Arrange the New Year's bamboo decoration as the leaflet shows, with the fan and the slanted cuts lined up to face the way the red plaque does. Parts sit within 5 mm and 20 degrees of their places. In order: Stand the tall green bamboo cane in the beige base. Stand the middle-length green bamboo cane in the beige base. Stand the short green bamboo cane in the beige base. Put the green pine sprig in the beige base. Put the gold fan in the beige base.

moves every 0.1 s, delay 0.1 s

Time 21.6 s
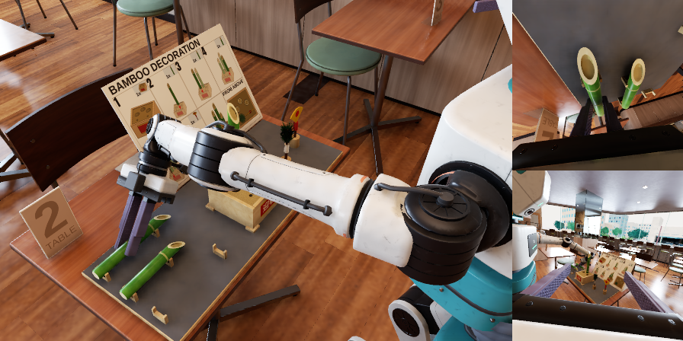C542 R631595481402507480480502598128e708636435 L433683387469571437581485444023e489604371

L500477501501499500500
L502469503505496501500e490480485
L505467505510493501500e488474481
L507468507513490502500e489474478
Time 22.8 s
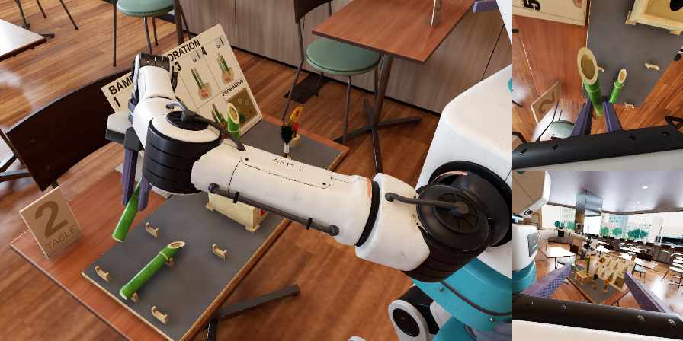C542 R631595481402507480480502598128e708636435 L442656396478592468596513474023e479582348

L515491509515489502500
L515492509515490502500
L516493509515490502500
L516493508515489502500
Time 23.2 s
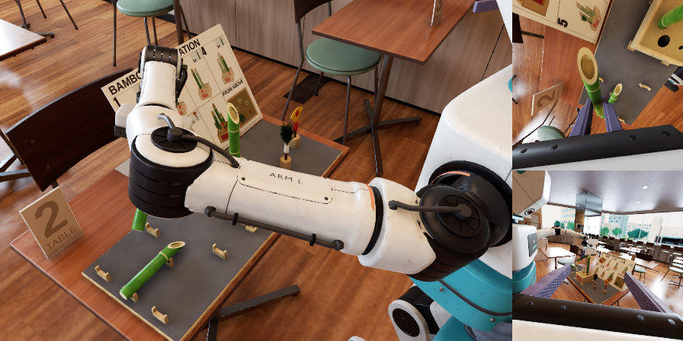C542 R631595481402507480480502598128e708636435 L448652400478597486598521494023e478580337

L516494508515489502500
L517495508515489502500
L518495507514489502500
L518496507514490502500
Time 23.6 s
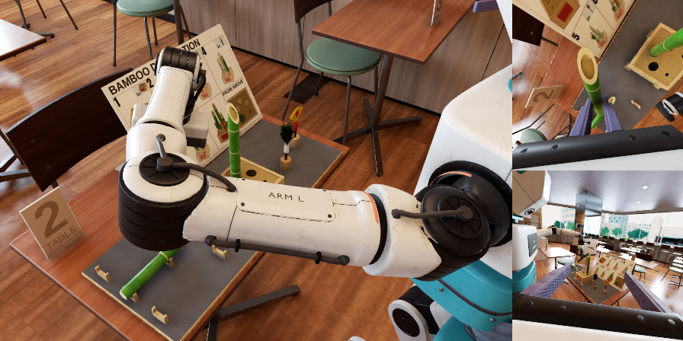C542 R631595480402507480480502598128e708636435 L455649404475597504596524515023e478581326

L518497507515490503500
L519497507515489502500
L519497507515489502500
L520498506515489502500
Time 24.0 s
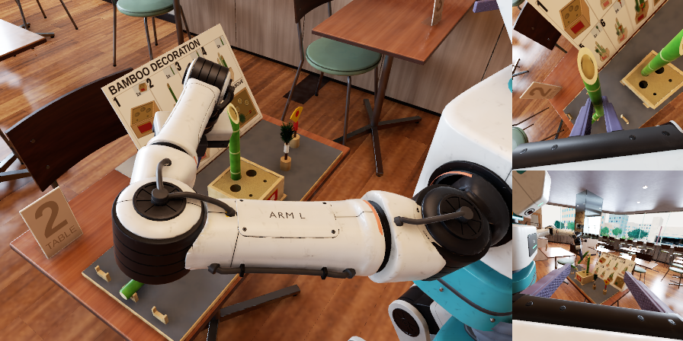C542 R631595480402507480480502598128e708636435 L463647407469593521591522536023e478583318

L520499506515490502500
L520499507515490502500
L521499507515489502500
L521500507515489502500e500501506
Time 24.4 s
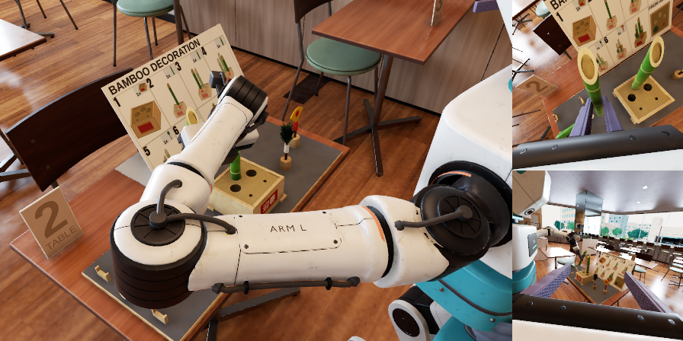C542 R631595480402507480480502598128e708636435 L472647410461585536583516554023e479585314

L520501507514490503500
L519501508513491502500
L517502508511492501500
L514502508507495501500
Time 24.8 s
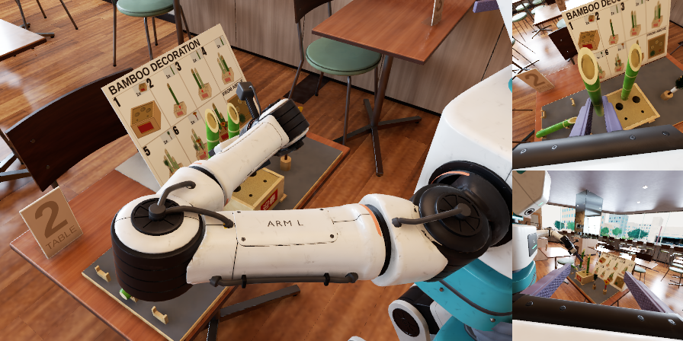C542 R631595480402507480480502598128e708636435 L481647414451574546573506568023e478586317

L511502508504497501500
L506501506
L503500503
L501500501501500500500
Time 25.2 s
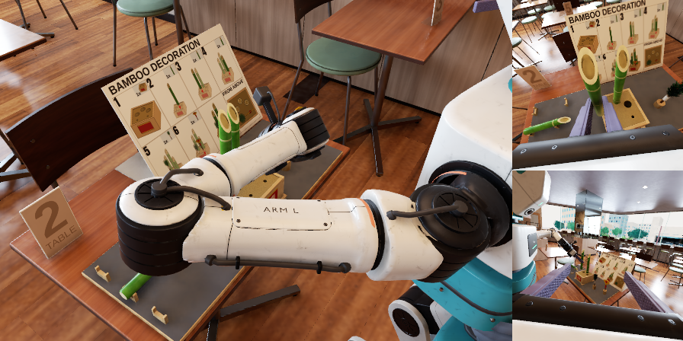C542 R631595481402507480480502598128e708636435 L486647417447570549569501573023e477587325

hold
hold
hold
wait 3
L504501508
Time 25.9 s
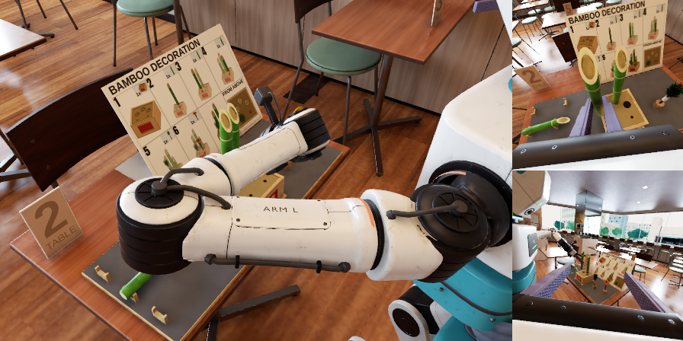C542 R631595481402507480480502598128e708636435 L486648417447569549569501573023e477587325

L507501516
L507503518500499500500e500496525
L506506514e501497521
L504507509
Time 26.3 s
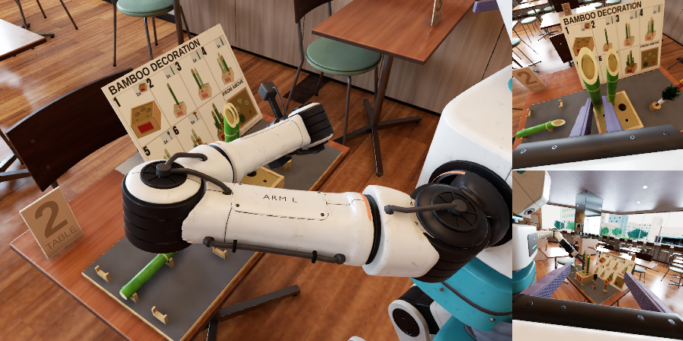C542 R631595481402507480480502598128e708636435 L488648422447570549568501573023e477587333

L502508504
L500508501500500499500
L500508500
L500507500
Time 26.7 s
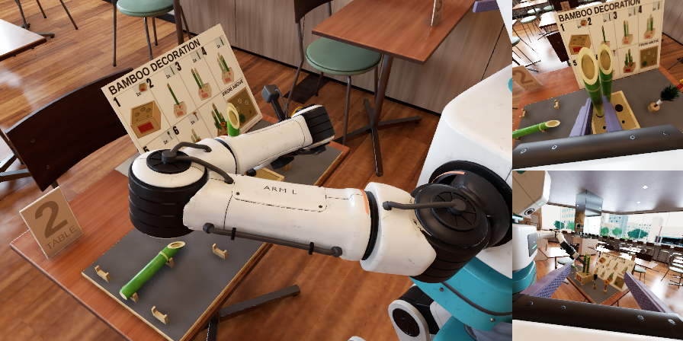C542 R631595480402507480480502598128e708636435 L489652425447570549568500573023e477588337

L500506500
L500504500
hold
hold
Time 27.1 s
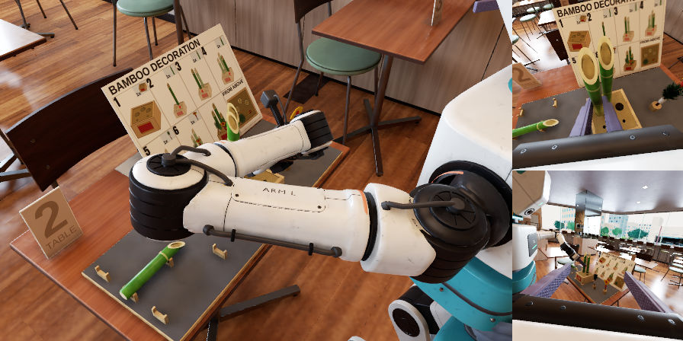C542 R631595480402507480480502598128e708636435 L489654425447570549568500573023e477589337

L500508500
L500517500
L500521501
L500519500
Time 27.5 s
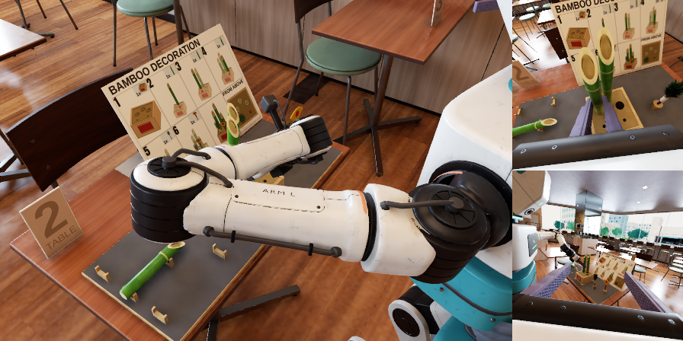C542 R631595480402507480480502598128e708636435 L489658425447570549568500573023e477591338

L501514500
L501510500500500500514e500502503
L501505500500500500512
hold
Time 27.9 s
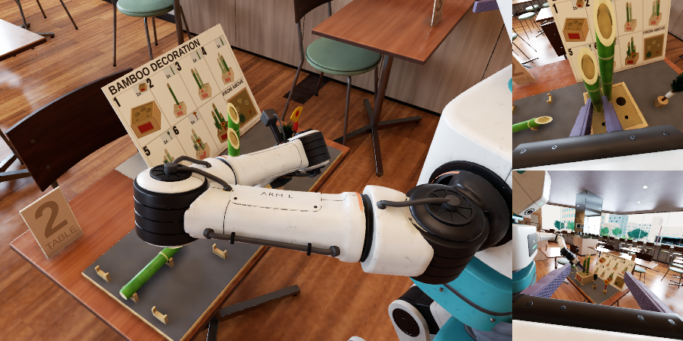C542 R631595480402507480480502598128e708636435 L489665425447570548568500573023e477594339

hold
hold
hold
L499500500
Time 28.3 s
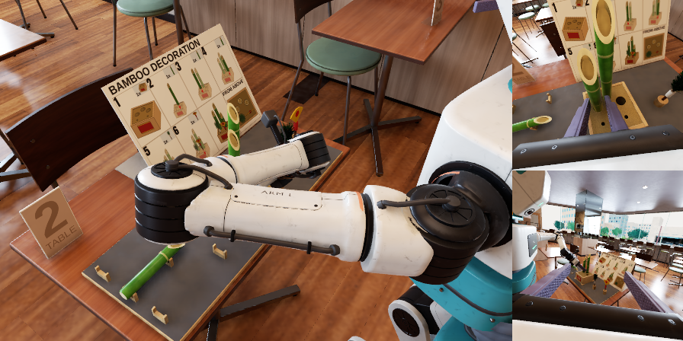C542 R631595481402507480480502598128e708636435 L489665425447570549568500573035e477594339

hold
hold
hold
L508498492
L514496484499500500500
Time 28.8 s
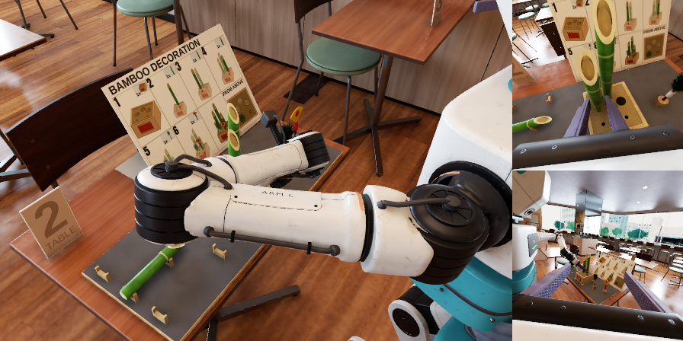C542 R631595481402507480480502598128e708636435 L489665425447570549568500573035e477594339

L510494478496502500500
L501493475493505500505
L493493477489508500500
L487495480485510500500e501485472
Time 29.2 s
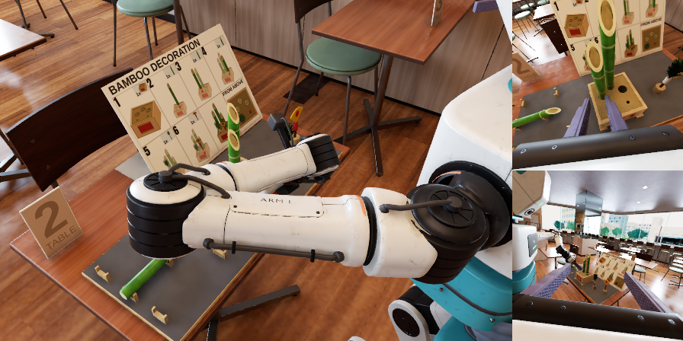C542 R631595480402507480480502598128e708636435 L492662415450573546572506569035e476593333

L484495483484510500500e502484476
L483495485484510500500e502487480
L482496485484510501500e502490485
L480497485484511501500
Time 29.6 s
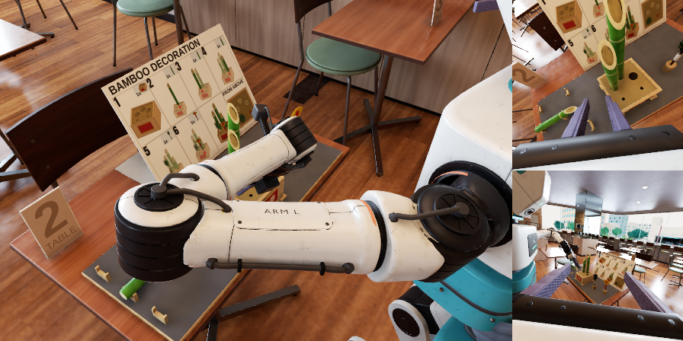C542 R631595480402507480480502598128e708636435 L485660408456583535582520554040e477587322

L480498486484511500500
L480498487484510500500
L480498487484510501500
L480498486484511501500
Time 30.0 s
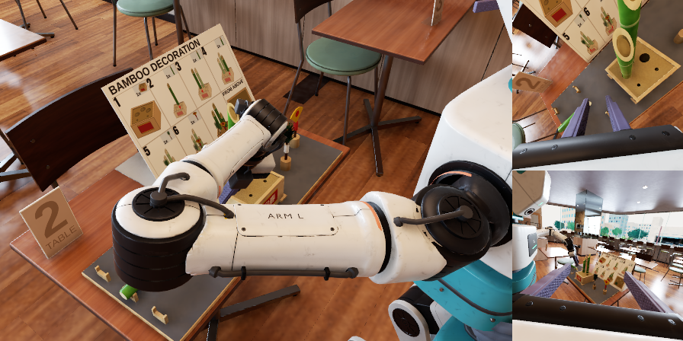C542 R631595480402507480480502598128e708636435 L477659401461590521589531534040e478584318

L480499486484511501500
L480500486484510501500
L480500487484510500500
L481501487484510500500e500493509
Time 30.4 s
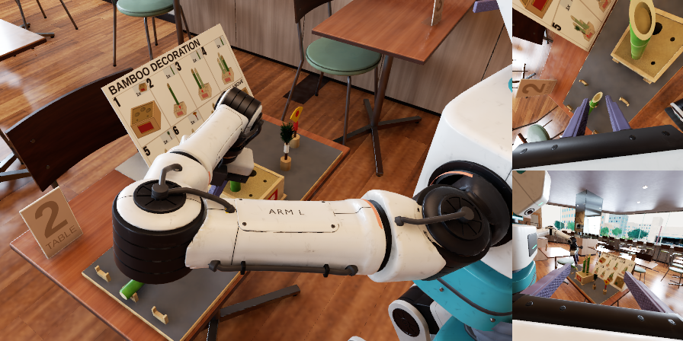C542 R631595481402507480480502598128e708636435 L468658395463593505592537511040e478582319

L482502486485510501500e501492510
L482503486485511501500e500496510
L483504486484511501500
L484505486484510501500
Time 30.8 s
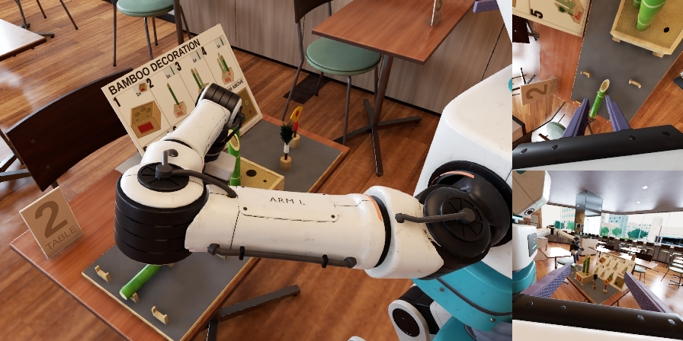C542 R631595481402507480480502598128e708636435 L460659389462592489592537487040e478580323

L485507486484510500500
L486508486484510500500
L488510487485511501500
L489512488485510501500
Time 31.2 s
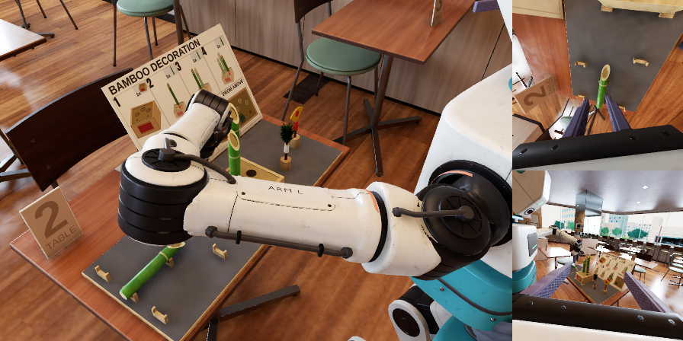C542 R631595480402507480480502598128e708635435 L454663383459587474589531465040e478580329

L492513489486509501500
L495514492489508500500
L497512495492506500500e499510509
L498510497494504500500e499511507
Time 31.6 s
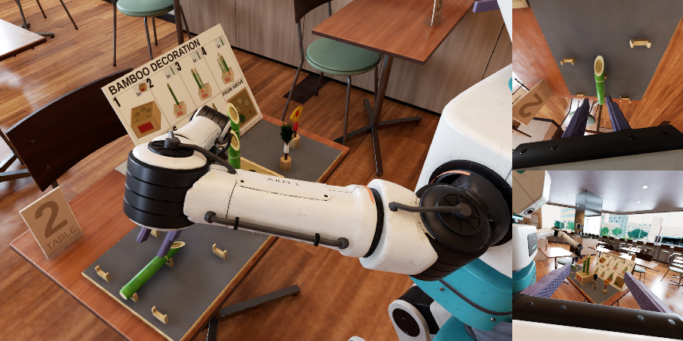C542 R631595481402507480480502598128e708635435 L451669378455581463583523448040e477582335

L499507499496502501500e499508504
L500503500e500503503
L501501500500501500500
hold
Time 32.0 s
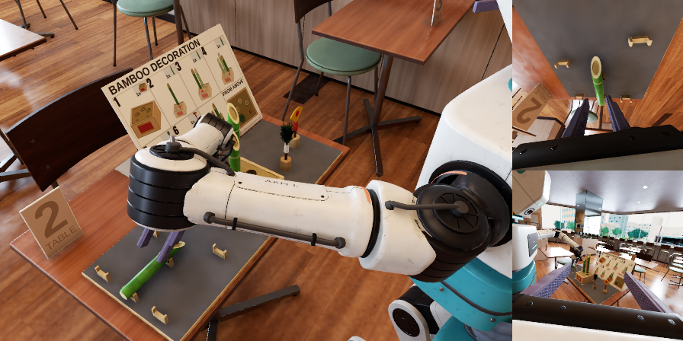C542 R631595480402507480480502598128e708636435 L450671378453579460581520445040e477585337

hold
hold
L498510498
L496519496499500499500
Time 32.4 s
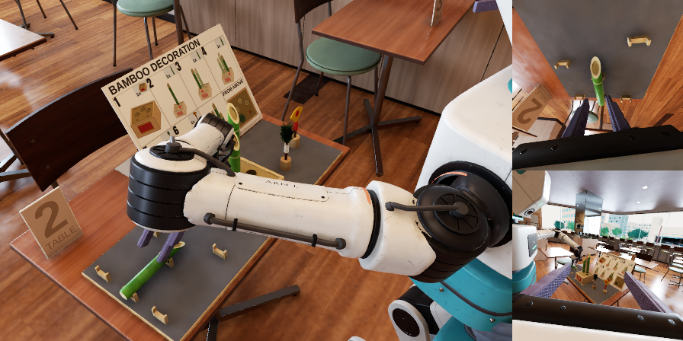C542 R631595481402507480480502598128e708636435 L450671378453579461581520444040e477585337

L495523496
L496521497
L498517498500501500500e499513500
L499513500e499514499
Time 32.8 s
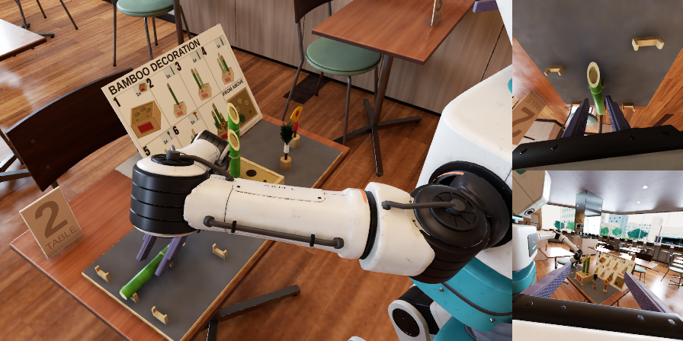C542 R631595481402507480480502598128e708636435 L449681376454579460581519444040e477589338

L500508500
hold
L500500500
L500500500500500500460
hold
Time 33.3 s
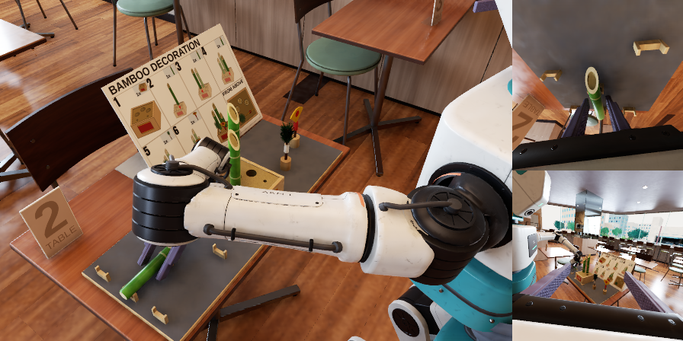C542 R631595481402507480480502598128e708636435 L449684376454579460580519444040e477593338

hold
hold
hold
hold
hold
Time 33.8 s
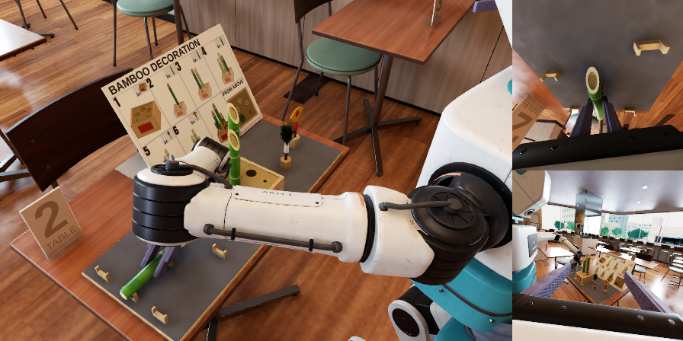C542 R631595481402507480480502598128e708636435 L449684376454579460580519444022e477593338

hold
L500488500
L500476501501499500500
L502466504506496500500
L505462507510493501500
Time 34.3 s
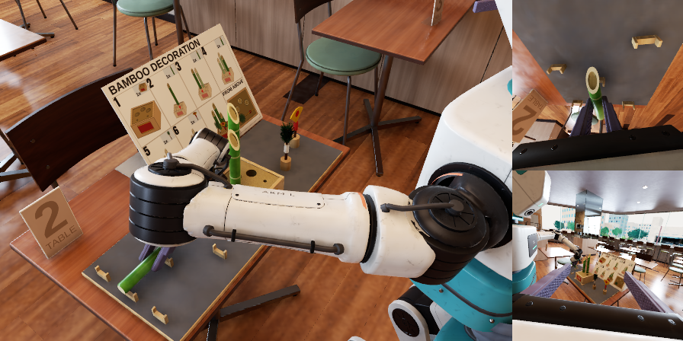C542 R631595481402507480480502598128e708636435 L449677377454580461581520445022e476591336

L508464511513490502500
L510470513514489503500
L511475514515489503500
L513479515515489502500
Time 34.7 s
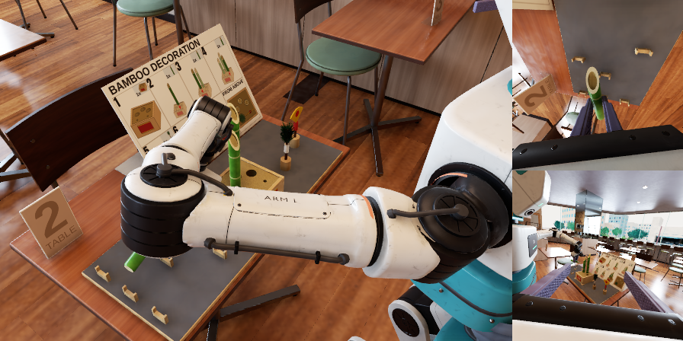C542 R631595481402507480480502598128e708636435 L452662382456585472587533462022e477586329

L514483515515489502500
L515485515515489502500
L516488514516489502500
L516490513516489502500
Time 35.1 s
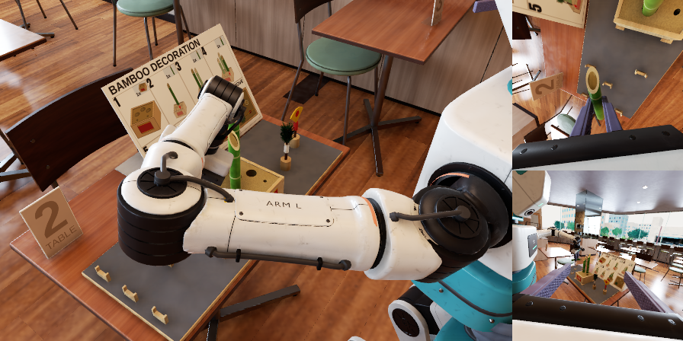C542 R631595481402507480480502598128e708636435 L459654388456589485590542486022e477584325

L516491513515489502500e501495497
L517491513515489502500
L518493513515489502500
L517495513516489503500
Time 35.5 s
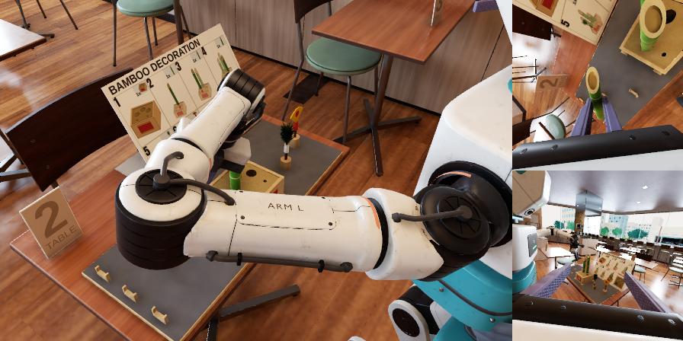C542 R631595481402507480480502598128e708636435 L466650394454589498588546512022e478583323

L517495513516489503500
L518495512515489502500
L519496512515489502500
L519497512516489502500
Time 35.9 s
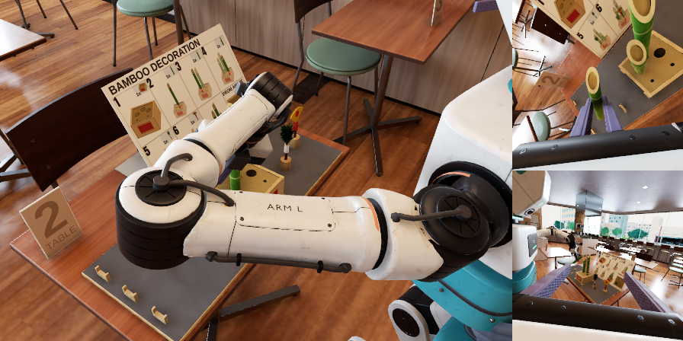C542 R631595480402507480480502598128e708636435 L474648400450586511582544537022e477583324

L518497512516489502500
L518498512515489502500
L518498513515489502500
L519499513516489502500
